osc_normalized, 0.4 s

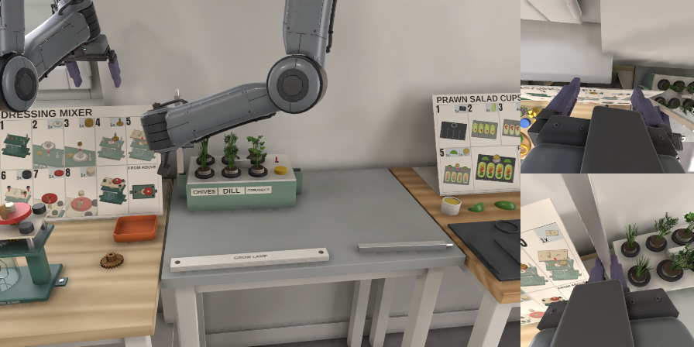R 284 54 186, 85 5 -53, 5 -100 -3, 15. L 357 270 332, 34 0 -94, 0 -100 0, 94. Base. Camera -758 -154 617, 89 -1 -45, 0 -100 1

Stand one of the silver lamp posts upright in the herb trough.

[0.154, 0.015, -0.062, -0.037, -0.039, 0.039, 1.00, 0.000, 0.000, 0.000, 0.000, 0.000, 0.000, -1.00, 0.000, 0.000, 0.000]
